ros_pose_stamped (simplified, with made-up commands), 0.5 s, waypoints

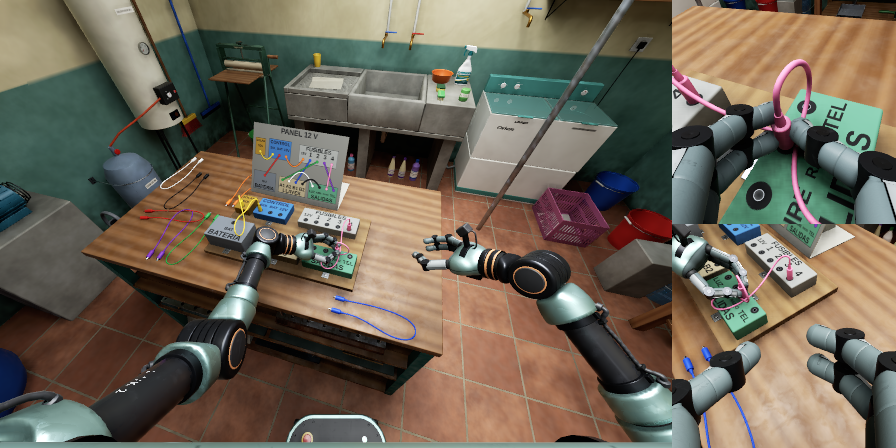R 495 -224 243, 63 53 -57, 64 -76 0, 32, tips 0 -25 146, 12 24 147, -12 24 147. L 613 1 84, 22 -87 -44, -97 -16 -17, 5, tips 0 12 145, 12 -10 146, -12 -11 147. Base. Head 0 48. Camera 130 -1 746, 67 0 -74, 0 -100 0
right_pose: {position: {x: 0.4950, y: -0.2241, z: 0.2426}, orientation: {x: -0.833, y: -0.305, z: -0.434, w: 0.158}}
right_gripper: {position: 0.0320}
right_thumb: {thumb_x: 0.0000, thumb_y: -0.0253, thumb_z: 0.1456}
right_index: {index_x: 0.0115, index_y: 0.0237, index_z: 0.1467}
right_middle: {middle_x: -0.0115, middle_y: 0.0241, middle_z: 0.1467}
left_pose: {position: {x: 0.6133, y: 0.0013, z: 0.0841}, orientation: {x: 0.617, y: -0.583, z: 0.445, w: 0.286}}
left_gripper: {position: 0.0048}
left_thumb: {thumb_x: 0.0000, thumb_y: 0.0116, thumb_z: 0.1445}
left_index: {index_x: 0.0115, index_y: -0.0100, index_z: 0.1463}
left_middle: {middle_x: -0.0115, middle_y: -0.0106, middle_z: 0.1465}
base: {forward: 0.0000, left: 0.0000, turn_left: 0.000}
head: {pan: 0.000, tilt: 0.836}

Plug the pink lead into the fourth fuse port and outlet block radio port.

right_pose: {position: {x: 0.4959, y: -0.2242, z: 0.2422}, orientation: {x: -0.833, y: -0.305, z: -0.433, w: 0.158}}
right_gripper: {position: 0.0321}
right_thumb: {thumb_x: 0.0000, thumb_y: -0.0254, thumb_z: 0.1456}
right_index: {index_x: 0.0115, index_y: 0.0236, index_z: 0.1466}
right_middle: {middle_x: -0.0115, middle_y: 0.0244, middle_z: 0.1467}
left_pose: {position: {x: 0.6109, y: 0.0019, z: 0.0693}, orientation: {x: 0.620, y: -0.584, z: 0.439, w: 0.286}}
left_gripper: {position: 0.0000}
left_thumb: {thumb_x: 0.0000, thumb_y: -0.0053, thumb_z: 0.1366}
left_index: {index_x: 0.0115, index_y: 0.0044, index_z: 0.1396}
left_middle: {middle_x: -0.0115, middle_y: 0.0037, middle_z: 0.1405}
base: {forward: 0.0000, left: -0.0001, turn_left: 0.000}
